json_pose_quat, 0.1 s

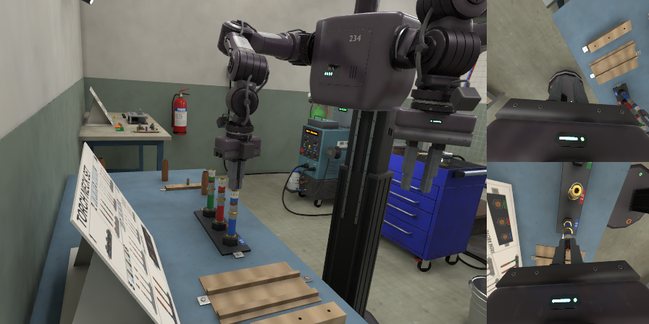R 519 7 173, 0 0 -100, -100 1 0, 9. L 449 400 286, 0 0 -100, 63 -78 0, 20. Base. Camera 1002 612 434, -62 -74 -25, -78 62 8
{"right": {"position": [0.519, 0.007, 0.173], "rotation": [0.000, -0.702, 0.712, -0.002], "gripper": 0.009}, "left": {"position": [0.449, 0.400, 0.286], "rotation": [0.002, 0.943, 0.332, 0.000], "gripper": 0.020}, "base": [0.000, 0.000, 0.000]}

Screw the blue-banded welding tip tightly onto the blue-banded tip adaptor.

{"right": {"rotation": [-0.001, -0.501, 0.865, -0.002], "gripper": 0.000}, "left": {"rotation": [0.002, 0.943, 0.332, -0.001]}}
